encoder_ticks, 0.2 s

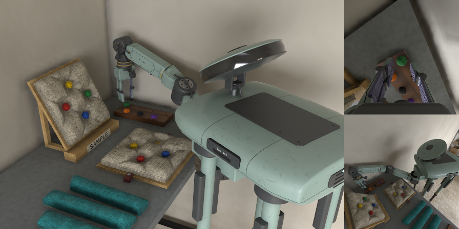R joints 24 112 -83 43 -79 111 -158, 865 -11 77, -1 0 -100, 0 -100 0, 42. Torso joints 484. Base. Camera -578 744 816, 72 -51 -46, -58 -82 0
2326,3321,1104,2541,1147,3308,253,42,484,0,0,2048

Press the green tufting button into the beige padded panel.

2329,3321,1105,2550,1146,3303,257,42,484,0,0,2048
